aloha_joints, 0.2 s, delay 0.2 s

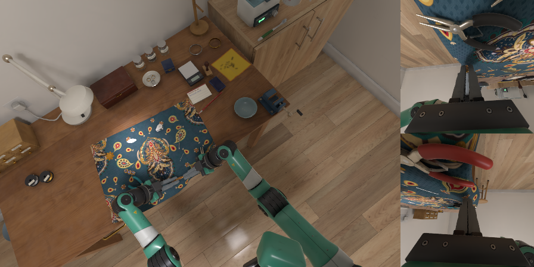R joints -10 62 42 -131 87 111, 528 84 772, 7 78 -62, -100 9 0, 0. L joints 12 69 32 -134 103 93, 534 135 775, 5 -70 -71, 100 7 0, 6. Torso joints 95. Base. Camera 359 4 1697, 32 -7 -95, -47 -88 -10
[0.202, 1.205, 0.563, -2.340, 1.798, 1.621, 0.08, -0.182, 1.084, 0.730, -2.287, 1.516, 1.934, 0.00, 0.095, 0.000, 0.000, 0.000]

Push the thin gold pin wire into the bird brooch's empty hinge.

[0.201, 1.208, 0.557, -2.338, 1.800, 1.617, 0.04, -0.177, 1.078, 0.736, -2.288, 1.520, 1.930, 0.00, 0.095, 0.000, 0.000, 0.000]
